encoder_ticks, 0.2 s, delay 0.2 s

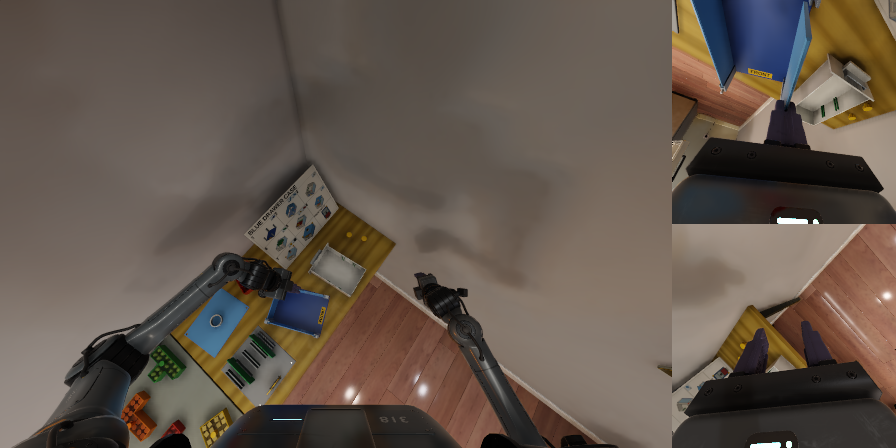R joints -31 26 -7 113 -10 -59 -72, 316 -311 999, 36 -9 -93, -91 -26 -33, 48. L joints 11 41 -46 97 -64 -24 8, 294 147 993, -11 -43 -90, 98 -20 -2, 2. Torso joints 738. Base. Head 0 69. Camera 216 0 1846, 36 0 -93, 0 -100 0
1698,2344,1966,3330,1936,1382,1231,48,2175,2516,1524,3152,1321,1770,2142,2,738,0,0,2048,2048,2829

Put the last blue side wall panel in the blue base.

1698,2344,1968,3330,1934,1382,1232,48,2189,2494,1511,3101,1337,1785,2081,0,739,0,0,2048,2048,2829
